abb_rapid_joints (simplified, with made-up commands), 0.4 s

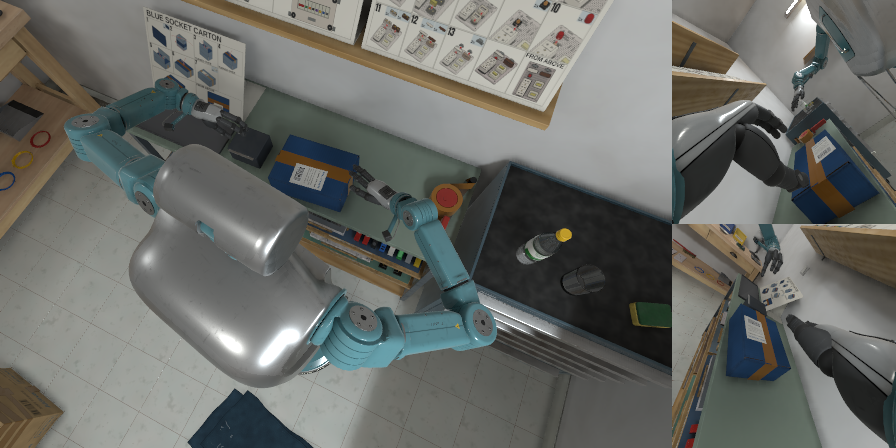R joints 49 45 -65 113 74 -45 -18, 398 -59 1072, 7 23 -97, 29 93 24, 30, tips 56 104 74, 26 143 97, 4 153 102. L joints -25 78 2 82 -17 76 66, 318 406 1098, 19 -60 -78, -24 74 -63, 70, tips 15 -4 124, 21 -89 126, 4 -90 125. Torso joints 477. Base. Camera -10 -245 2072, 27 21 -94, 60 -80 -1
T_ROB_R: MoveAbsJ [48.8,45.0,-64.8,113.2,74.4,-44.8,-17.7], v10, fine, tool0;
T_ROB_R: g_MoveTo 29.6;
T_ROB_R: Set_thumb [55.6,103.6,73.9];
T_ROB_R: Set_index [26.4,143.5,96.8];
T_ROB_R: Set_middle [4.4,152.9,101.6];
T_ROB_L: MoveAbsJ [-24.7,78.4,1.6,81.9,-16.9,76.3,66.0], v10, fine, tool0;
T_ROB_L: g_MoveTo 70.4;
T_ROB_L: Set_thumb [14.8,-4.1,124.4];
T_ROB_L: Set_index [20.9,-89.3,125.5];
T_ROB_L: Set_middle [3.9,-89.6,125.3];
Set_torso [477.1];
Set_base [0.0,0.0,0.0];

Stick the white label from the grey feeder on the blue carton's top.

T_ROB_R: MoveAbsJ [48.8,45.0,-64.8,113.2,74.3,-44.9,-17.6], v10, fine, tool0;
T_ROB_R: g_MoveTo 29.3;
T_ROB_R: Set_index [26.3,143.5,96.7];
T_ROB_R: Set_middle [4.4,153.0,101.6];
T_ROB_L: MoveAbsJ [-31.3,79.4,9.0,81.9,-15.2,78.2,66.9], v80, fine, tool0;
T_ROB_L: Set_thumb [14.9,-4.2,124.5];
T_ROB_L: Set_index [20.8,-88.9,125.5];
T_ROB_L: Set_middle [3.8,-89.4,125.2];
Set_base [0.0,-0.1,0.0];
